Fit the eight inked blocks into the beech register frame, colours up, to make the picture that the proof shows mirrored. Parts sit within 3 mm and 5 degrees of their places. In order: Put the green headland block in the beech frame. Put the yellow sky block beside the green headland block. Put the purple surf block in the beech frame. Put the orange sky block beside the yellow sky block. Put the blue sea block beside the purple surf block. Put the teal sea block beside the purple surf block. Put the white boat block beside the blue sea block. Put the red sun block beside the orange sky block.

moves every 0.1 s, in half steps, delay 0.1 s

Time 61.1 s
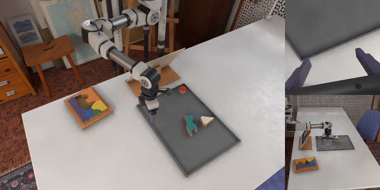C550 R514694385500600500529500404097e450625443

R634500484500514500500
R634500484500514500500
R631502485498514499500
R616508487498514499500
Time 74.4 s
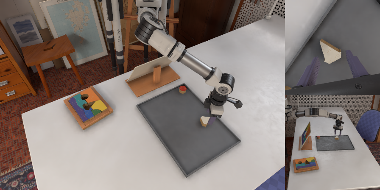C550 R580698380500600500485500401057e508608424

R494538501
R496542502
R499528502
R499518502
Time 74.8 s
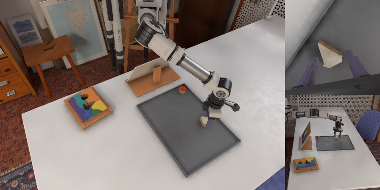C550 R580705381500600500485500401057e508612423

R500514500
R500508500
hold
hold
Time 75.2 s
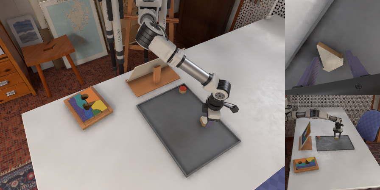C550 R579707381500600500485500401057e508613422

R500500500500500500460
R500500500500500500460
R500500500500500500460
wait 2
R500500500500500500460
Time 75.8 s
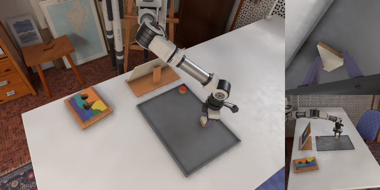C550 R579707381500600500485500401044e508613422

R500500500500500500490
R500500500500500500490
R500500500500500500490
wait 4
R500480500
R496458500
R476444504500498500500e463476509
R450446508500496500500e437478512
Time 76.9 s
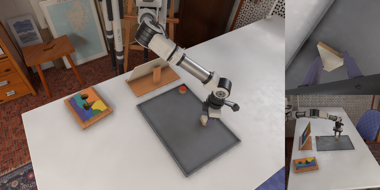C550 R579702381500600500485500401043e505610423

R416462512500492500500e405492515
R389480516500490500500e388496523
R374496518500488500500e381494533
R373498520502488501500e383508536
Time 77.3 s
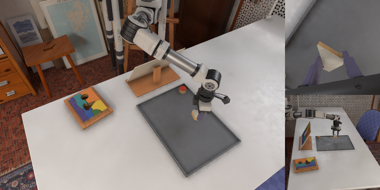C550 R560695384500600499490499400043e484607428

R374500518502488501500e386512543
R374502518503490499500
R374500518500490500500
R373500520500488500500
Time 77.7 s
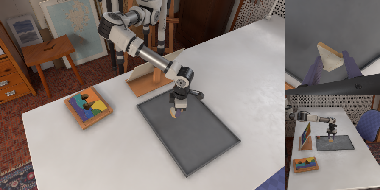C550 R535695388501600500498500400043e462608439

R373500520502488501500
R374500518502488501500
R374500518502490501500
R374500518500490500500
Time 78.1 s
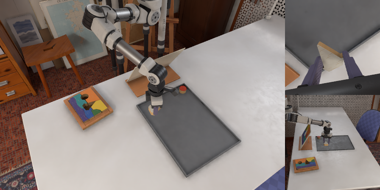C550 R509695392500600500507500400043e446607453

R374500518500488500500
R374500518500488500500
R374500518502488501500
R373502520502490501500
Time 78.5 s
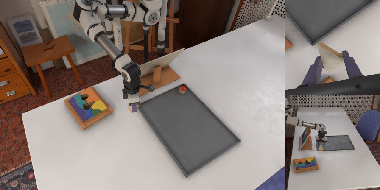C550 R483695396501600500515499401043e435608469

R373502520500490500500
R371500519500488500500
R372500517500488500500
R377502518500488500500
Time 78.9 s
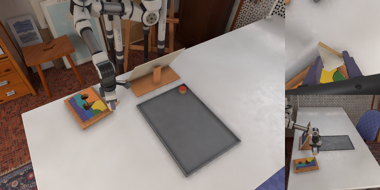C550 R457695400501600500523500403043e428610483

R389506516499490502500
R406510513501490503500
R429514511501490503500
R451514506500492500500
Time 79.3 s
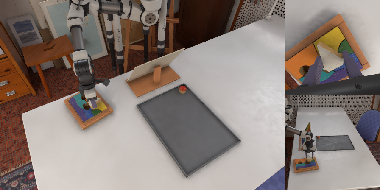C550 R435697404500600500531500405043e425613490

R473510504
hold
hold
hold
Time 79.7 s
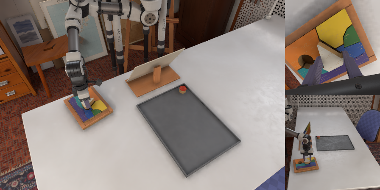C550 R430698405500600500533500406043e425615491

hold
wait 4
R501504498
R501508498501498503500
R500508500
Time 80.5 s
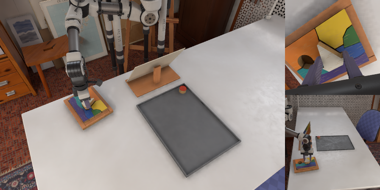C550 R431699404500600500533500406043e425615490

R500506500
R500508500
R500510500
R500514500
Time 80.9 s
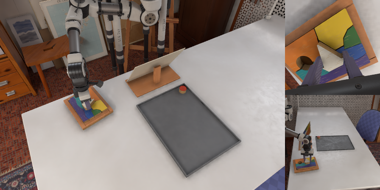C550 R431701404499600500534500406043e425615490

R500516500
R500516500
R500512500
R500506500
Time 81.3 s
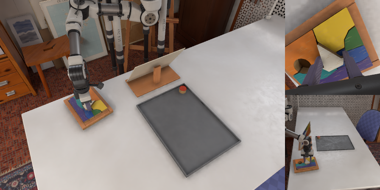C550 R431704404499600500534500406043e425617489

R500502500
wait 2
R500502500500500500510
R500502500500500500507
hold
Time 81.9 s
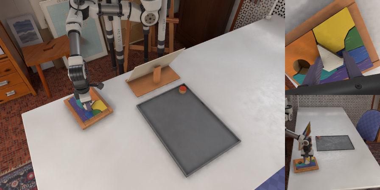C550 R431704405499600500534500406052e425617490

hold
hold
hold
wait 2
R506482499500506500500
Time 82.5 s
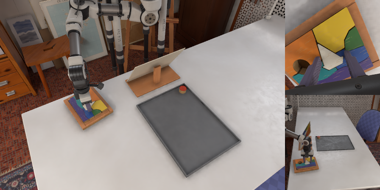C550 R431704404499600500534500406050e425617490

R515462495500514500500
R541452488500520500500
R570458481500526500500
R598474470500530500500
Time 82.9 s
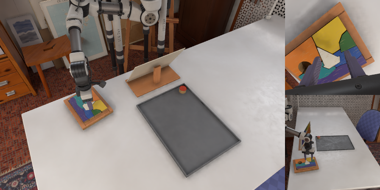C550 R438696402499600499521500402050e426612488

R615488465501530498500
R627496463501530498500
R628498464500530500500
R629500467500530500500
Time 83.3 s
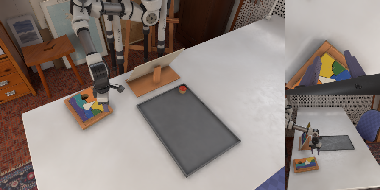C550 R463694395500600500500500400050e432609474

R628500468500530500500
R628500478500530500500e538510430
R631500489500530500500e537516436
R632500507498530499500
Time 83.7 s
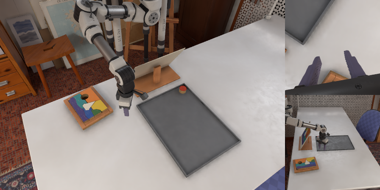C550 R489694390499600500478500402050e440609460

R629500522498530499500
R624500540500530500500
R620500554500530500500e533508460
R614500567498530499500e527514465
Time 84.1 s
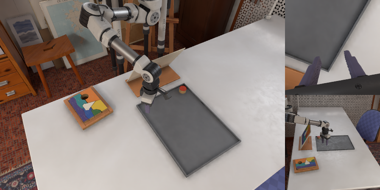C550 R515694397499600500459500409050e449608450

R606500576499530497500
R600498584501530498500
R597498589501530498500e537512465
R596500591500530500500e543518459
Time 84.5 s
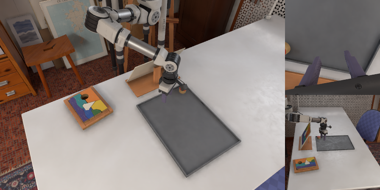C550 R536694413500600500441500420050e456608443

R594504590500530500500e558512454
R585508579500530500500
R571514567501530498500
R551520550501526498500
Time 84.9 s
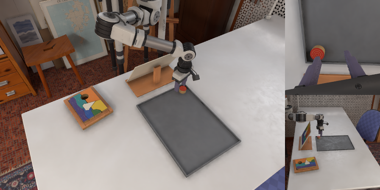C550 R554696429500600499425500434050e468610434

R535522534500518500500
R518516516500510500500
hold
R500500500
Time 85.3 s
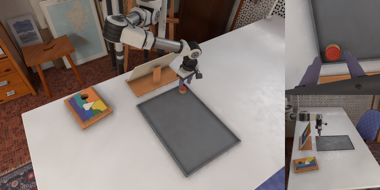C550 R559699433500600499419500441050e474611431

hold
R500502500
R498518503
R496534507
R496538507
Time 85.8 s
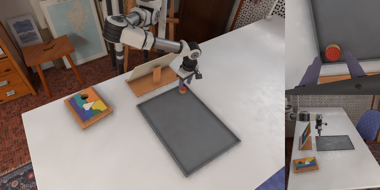C550 R558701434500600500419500441050e474612431

R498530503
R500520500
R498512499
R498506499
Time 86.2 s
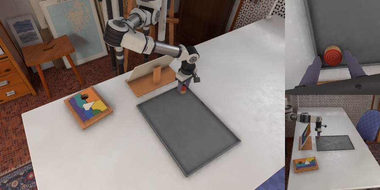C550 R558707434500600500420500441050e475615430

hold
hold
R500500500500500500460
R500502500500500500460
R500502500500500500460
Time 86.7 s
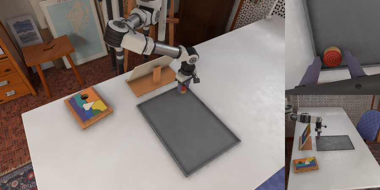C550 R558707434500600500420500441050e475615430

hold
R500500500500500500461
hold
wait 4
R500478500
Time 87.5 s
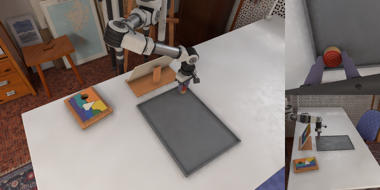C550 R558708434500600500420500441038e475615430

R497456498
R481444485
R459448471
R432464451500502500500
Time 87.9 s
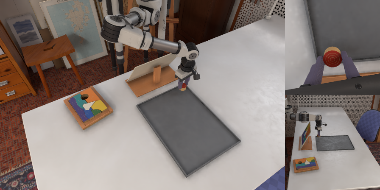C550 R554698432500600499420500441038e469609434

R411482435
R399494428502504501500
R396498425
R396500425500502500500
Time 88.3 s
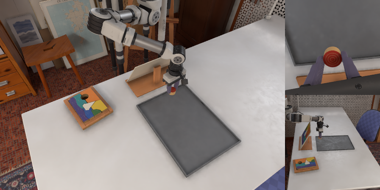C550 R534695418500600500418500442038e454609445

R395502427500502500500
R393502430500504500500
R390500438
R385500449499502502500
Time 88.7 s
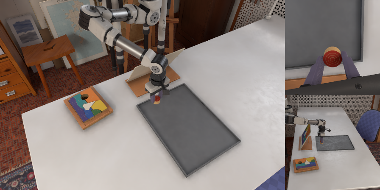C550 R512695404501600501417501444038e443611455

R380500461499502502500
R377500473499504502500
R376500486
R375500502500504500500
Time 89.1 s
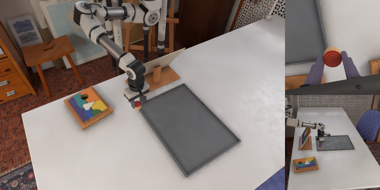C550 R487695399500600500416500445038e435612467

R375500517e459508578
R377500528500504500500e461510582
R381500537
R381500544
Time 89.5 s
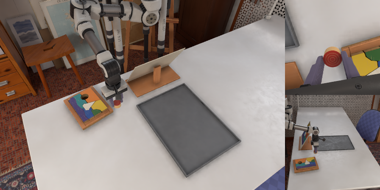C550 R462695404500600500415500447038e427613483

R381500547500502500500
R381502547500504500500
R386504548
R396506542
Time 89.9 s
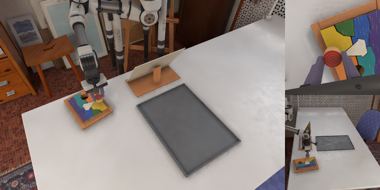C550 R438696414501600500414500449038e424614500

R412508536499502502500
R435514527499504502500
R454516520
R476510511
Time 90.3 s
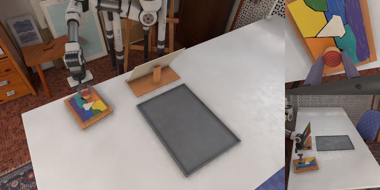C550 R424698420500600499413500450038e423616507

hold
hold
R498502499
R498504499
R498506499
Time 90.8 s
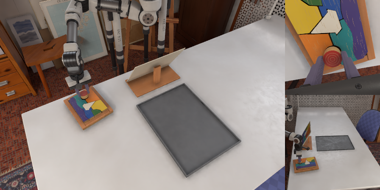C550 R422699421500600499413500450038e422616508

R500506500
R500508500
R500510500
R500514500
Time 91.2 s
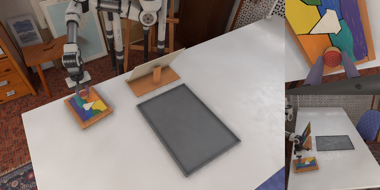C550 R422700421500600499413500450038e422617507

R500516500
R501516498
R501512498
hold
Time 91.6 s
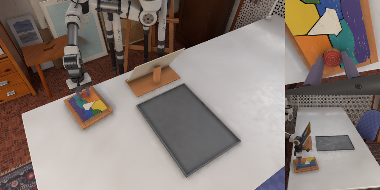C550 R422703420500600499413500450038e422619507

R500502500
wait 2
R500500500500500500510
R500500500500500500507
hold
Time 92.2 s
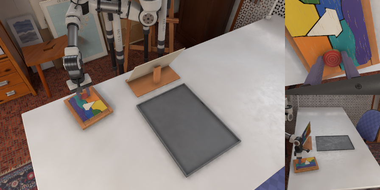C550 R422704420500600499413500450038e422619507

hold
hold
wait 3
R500478500
R500454500
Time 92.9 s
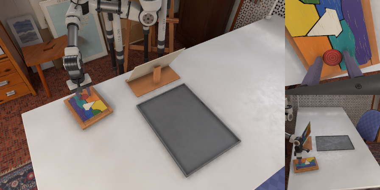C550 R422704420500600499413500450045e422618507

R501430498
R505418492500500500540
R519406474500500500540
R534404455501500498540
